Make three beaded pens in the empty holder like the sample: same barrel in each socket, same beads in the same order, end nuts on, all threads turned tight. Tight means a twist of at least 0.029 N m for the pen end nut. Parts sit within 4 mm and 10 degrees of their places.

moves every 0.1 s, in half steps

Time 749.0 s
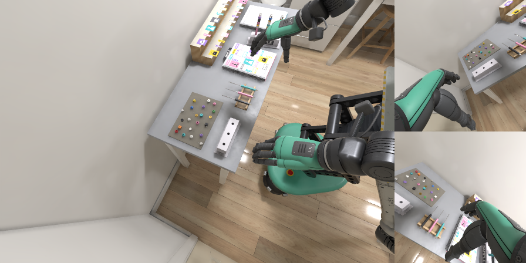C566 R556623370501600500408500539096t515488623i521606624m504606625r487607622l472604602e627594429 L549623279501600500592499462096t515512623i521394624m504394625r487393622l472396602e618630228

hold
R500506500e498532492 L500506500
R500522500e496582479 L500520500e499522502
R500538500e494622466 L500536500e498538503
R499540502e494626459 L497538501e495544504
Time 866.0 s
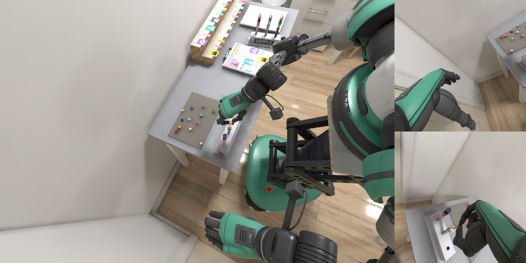C566 R520647318500600500403500477002t518534606i519558608m507543567r490541560l479540554e580638390 L516631237501600500598499479096t515512623i521394624m504394625r487393622l472396602e592639200

hold
hold
hold
R500508500
R500518500
R500522500t499503499i501496499m500501500r500501499l500500499
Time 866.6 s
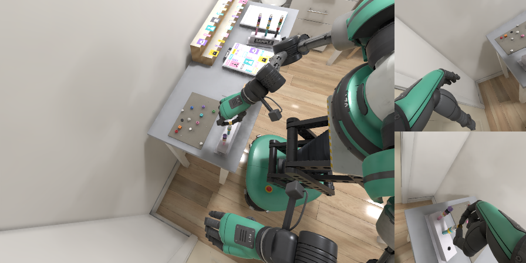C566 R520650318501600500403500477002t518534606i519558608m507543567r490541560l479540554e580638390 L516631237501600500598499479096t515512623i521394624m504394625r487393622l472396602e592639200

R502520501t499502499i500497499
R500512500t500501500i500499500m499500500r500500499l501500500
R500506500t501499500i500501500m500499500r500499501l500500501
R500502500t501498500i500502500
Rt501497500i500503499
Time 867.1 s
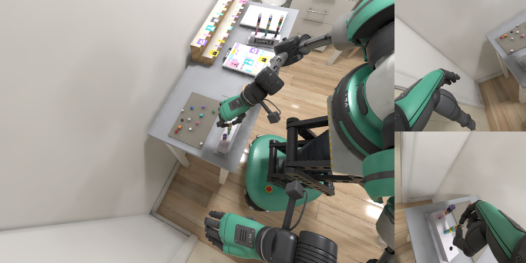C566 R520652318500600500403500477004t518532606i519559608m507543567r490541560l478540554e582639391 L516631237501600500598499479096t515512623i521394624m504394625r487393622l472396602e592639200

Rt500496500i499506499m500500503r500500502l500500502
Ri499505500m500500505r500500503l501499503
Rm500500506r500501503l501499504
R500490500t499500500r500500502
R500474500i500501500m500501503r500500502l500500502
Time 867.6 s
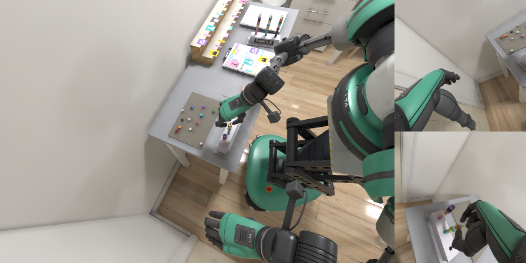C566 R520651318501600500403500477009t518529606i518564608m507543573r490541564l479539558e582639391 L516631237501600500598499479096t515512623i521394624m504394625r487393622l472396602e592639200

R492462509l500500501
R480460523499498502500r499500502
R477472523r500499501
R487486513r500499501
hold
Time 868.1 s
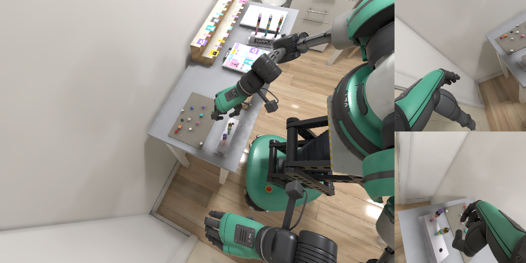C566 R516645321500600499403500476010t517529606i518565608m507544574r490540566l479539559e579636392 L515631237501600500598499479096t515512623i521394624m504394625r487393622l472396602e592639200

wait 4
R500502500
hold
hold
hold
Ri500500501
Rt501496505i499505507
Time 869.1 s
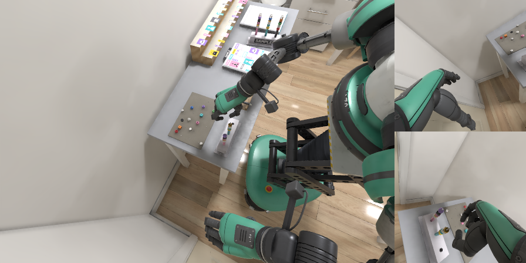C566 R516645321500600499403500476010t517529607i518565608m507544574r490540566l479539559e579636392 L516631237501600500598499479096t515512623i521394624m504394625r487393622l472396602e592639200

Rt500485515i497518516
Rt500472518i497532516
Rt500465512i499531509
Rt499472503
Rt498485498i501510498
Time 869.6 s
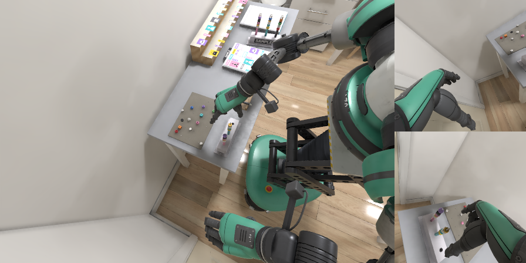C566 R516645321500600499403500476067t517491624i515602625m507544574r490540566l479539559e579636392 L516631237501600500598499479096t515512623i521394624m504394625r487393622l472396602e592639200

hold
Rt498498499
Rt499502500i500499500
R497502505t500510501i500494501
R491506511498500499500t500515501i500489501
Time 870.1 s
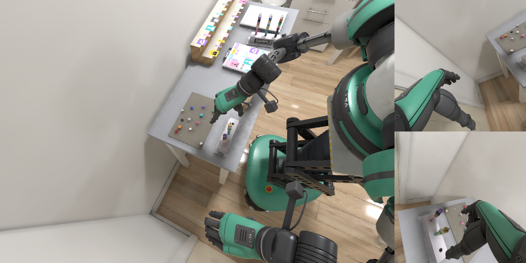C566 R516645322500600499403500476062t515494624i515598626m507544574r490540566l479539559e579636392 L516631237501600500598499479096t515512623i521394624m504394625r487393622l472396602e592639200

R485510517t500515501i500490500
R482510519498498499500t500513500
R474512524t500514500i500493499
R468516530497498501500t500514500i500489500
R465520535t500513500i500489500
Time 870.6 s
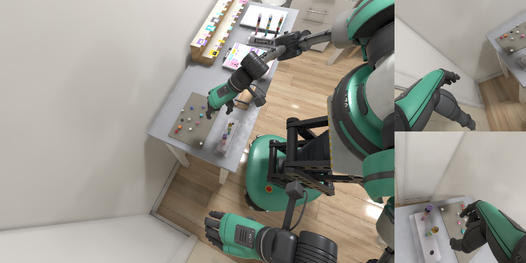C566 R510649328501600498403500475033t515516624i515583626m507544574r490540566l479539559e581636395 L516631237501600500598499479096t515512623i521394624m504394625r487393622l472396602e592639200

R463522539498498499500t500510500i500488500
R462522540498498499500t500508500i500488500
R460524539497498501500t500507500i500488500
R460522539497498501500t500501499i500496499
R459522541497498501500t500505499i500494499m500500497r500500497l500500498
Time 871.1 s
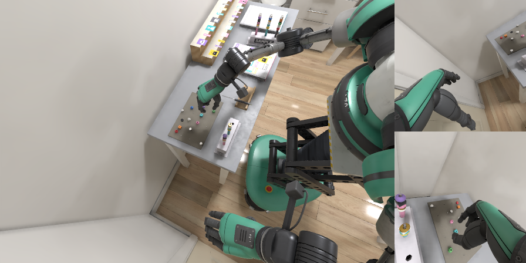C566 R500655338501600496404500473015t515526624i515568625m507544574r490540566l479539559e583635398 L516631237501600500598499479096t515512623i521394624m504394625r487393622l472396602e592639200

R459522541497498501500t500502500i500497500m499500500r500500501l500500501
R459522541497498501500t500502500i500496500r500501500l501500500
R460522539498496499500t500499501i500500501m500500502r500500502l500500501
R460522539498496499500t500501500i500498500
R460522539497498501500t500505499i500495499m500500498r500500498l500500498
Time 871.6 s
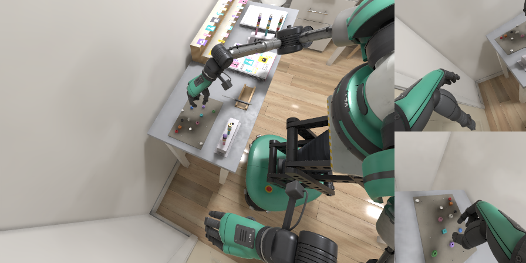C566 R490661348503600494404501471012t515528624i516565626m506544574r490540566l479539559e583634399 L516631237501600500598499479096t515512623i521394624m504394625r487393622l472396602e592639200

R460522539497498501500t500501500i499500500m500500501r499500500l500500501
R464522537t500499500m500500501l500500501
R467522532497498501500r500500501
R475524527i500501500
R482526519
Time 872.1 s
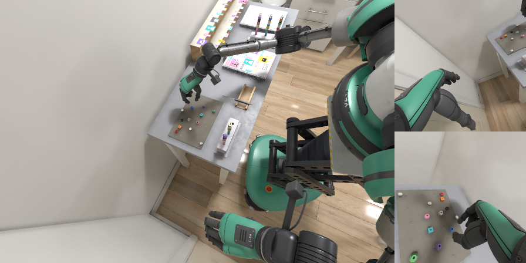C566 R482667357503600492405500469012t515528624i515566626m506544575r490540566l478539560e581633399 L515631237501600500598499479096t515512623i521394624m504394625r487393622l472396602e592639200

R488526512
R493526508
R495524504
R499524502
R501518498
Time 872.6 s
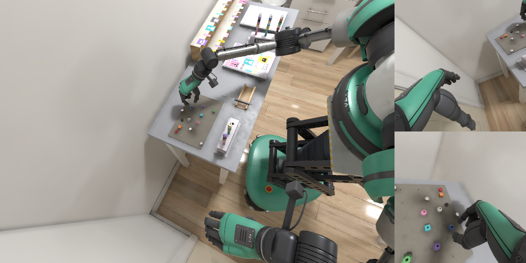C566 R480673358503600492405500469012t515528624i515566626m506544575r490540566l478539560e581634397 L516631237501600500598499479096t515512623i521394624m504394625r487393622l472396602e592639200

hold
hold
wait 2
R500500500
R499506495
R497512489
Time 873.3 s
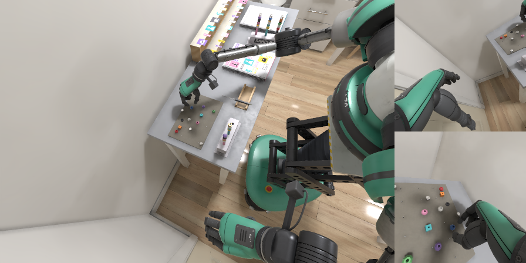C566 R480675357502600492405500469012t515528624i515566626m506544575r490540566l478539560e581634397 L516631237501600500598499479096t515512623i521394624m504394625r487393622l472396602e592639200

R498518487
R500520493
R500518496e500500500
R501516498t500502500i500497500
R500510500t500504500i501495500
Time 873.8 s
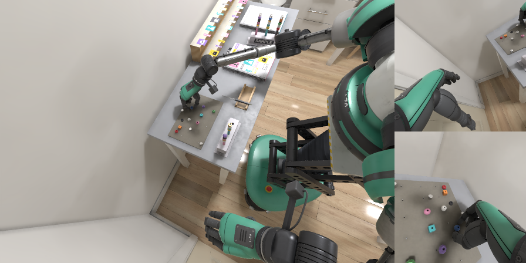C566 R480680356502600492405500469011t515529624i515564626m506544575r490540566l478539560e581635396 L516631237501600500598499479096t515512623i521394624m504394625r487393622l472396602e592639200

R500508500i501495500
Rt500504500i501494500
Rt500503500i500494500
Rt499503501i500494500
Rt500501500i500496499
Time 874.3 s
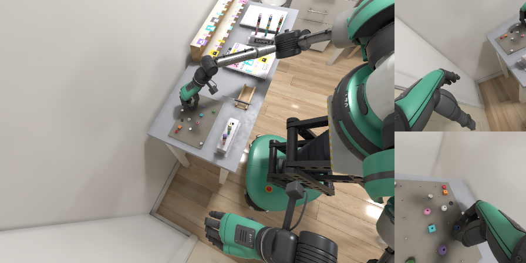C566 R480680356502600492405499469004t515532625i516559627m506544575r490540566l478539560e581635396 L516631237501600500598499479096t515512623i521394624m504394625r487393622l472396602e592639200

R502504501t500505498i501493497m500500497r500500498l501500498
Ri501494497r500500497
Rt500508498i501492498m500500497l501500497
Rm500500497r500500497
R500500500m500500497r500500497l500500498
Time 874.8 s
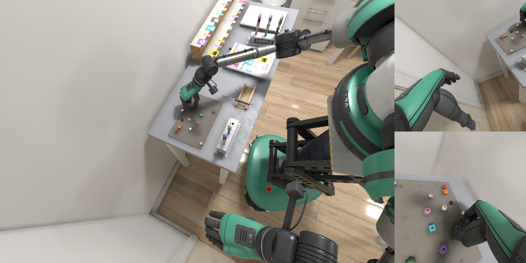C566 R480680356502600492405500469003t515533624i516558626m506544571r490540562l479539557e581635396 L516631237501600500598499479096t515512623i521394624m504394625r487393622l472396602e592639200

R500488500
R503470499m500500497r500501498l500500498
R511454490
R524448479
R539440465500502500500m500500499r499501499l500501499
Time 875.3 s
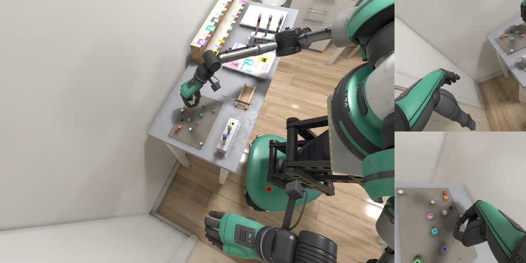C566 R483671353502600492405500469003t515533624i516558626m507544567r490541560l479539555e581634397 L515631237501600500598499479096t515512623i521394624m504394625r487393622l472396602e592639200

R550432455500504500500
R554428448499504497500
R556430449499504497500
R557430448501504498500
R557428448500504500500
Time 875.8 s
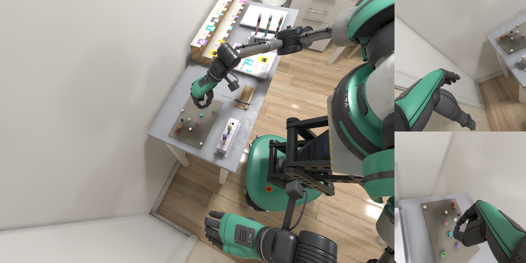C566 R497653340502600492404500473003t515533624i516558626m507544567r490541559l478540554e583634399 L516631237501600500598499479096t515512623i521394624m504394625r487393622l472396602e592639200

R556428445500504500500
R556430445
R560442442499504497500
R564456440
R564474440
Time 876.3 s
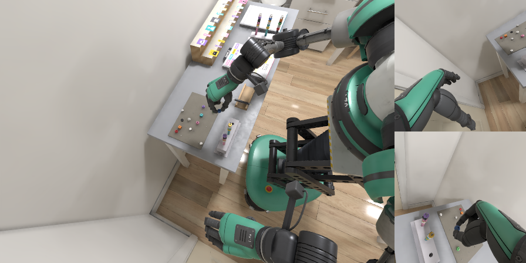C566 R512638325502600491403500476003t515533624i516558626m507544567r490541559l478540554e578633395 L516631237501600500598499479096t515512623i521394624m504394625r487393622l472396602e592639200

R560486442501502498500
R547502456
R531512472
R514518488
R505520496
